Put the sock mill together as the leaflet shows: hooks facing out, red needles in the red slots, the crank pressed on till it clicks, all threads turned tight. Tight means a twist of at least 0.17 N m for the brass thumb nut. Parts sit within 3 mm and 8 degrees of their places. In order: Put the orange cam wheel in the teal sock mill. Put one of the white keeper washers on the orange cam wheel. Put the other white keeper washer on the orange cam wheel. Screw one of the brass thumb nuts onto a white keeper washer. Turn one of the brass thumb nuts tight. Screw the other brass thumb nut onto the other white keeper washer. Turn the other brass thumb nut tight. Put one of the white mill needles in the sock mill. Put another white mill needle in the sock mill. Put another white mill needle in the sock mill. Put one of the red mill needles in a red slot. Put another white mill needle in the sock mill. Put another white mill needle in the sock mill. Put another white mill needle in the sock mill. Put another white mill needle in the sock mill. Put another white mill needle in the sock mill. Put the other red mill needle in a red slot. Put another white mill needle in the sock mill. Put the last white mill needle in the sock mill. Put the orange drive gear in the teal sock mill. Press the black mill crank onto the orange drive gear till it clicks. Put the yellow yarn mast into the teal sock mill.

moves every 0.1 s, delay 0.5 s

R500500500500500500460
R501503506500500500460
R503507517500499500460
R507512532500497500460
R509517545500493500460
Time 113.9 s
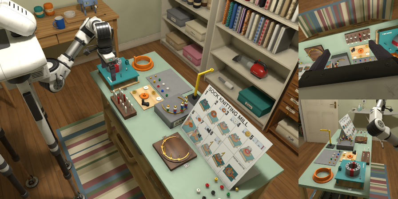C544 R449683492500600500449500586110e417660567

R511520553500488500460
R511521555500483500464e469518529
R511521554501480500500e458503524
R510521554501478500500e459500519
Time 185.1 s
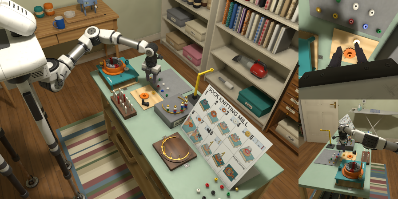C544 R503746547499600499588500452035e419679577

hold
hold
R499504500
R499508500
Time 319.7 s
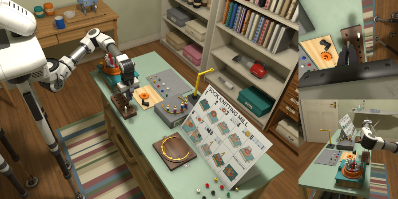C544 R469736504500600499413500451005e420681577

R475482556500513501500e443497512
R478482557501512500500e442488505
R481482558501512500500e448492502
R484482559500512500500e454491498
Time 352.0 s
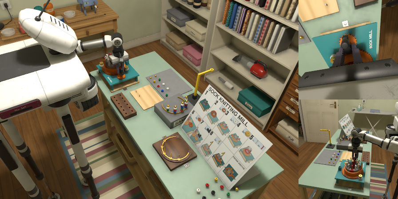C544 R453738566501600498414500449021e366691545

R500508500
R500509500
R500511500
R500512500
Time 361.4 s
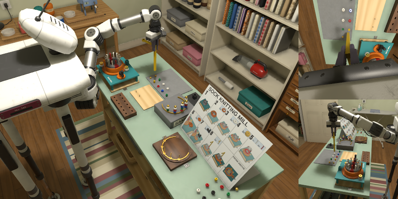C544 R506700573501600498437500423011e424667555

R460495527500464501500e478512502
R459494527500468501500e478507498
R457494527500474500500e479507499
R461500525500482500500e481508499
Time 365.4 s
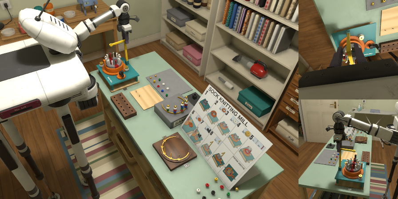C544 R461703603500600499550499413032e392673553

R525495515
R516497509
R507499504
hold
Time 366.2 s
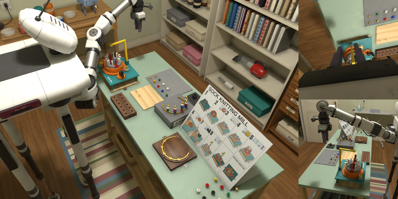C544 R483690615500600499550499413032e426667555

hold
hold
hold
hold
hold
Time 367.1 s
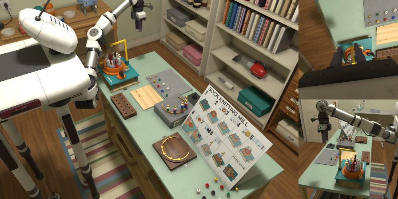C544 R483690615500600499550499413032e427667555

hold
hold
hold
hold
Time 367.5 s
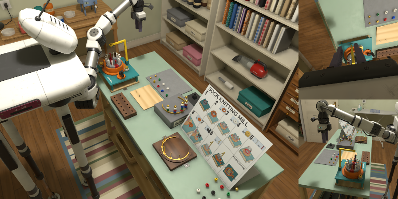C544 R483690615500600499550499413032e427667555

done
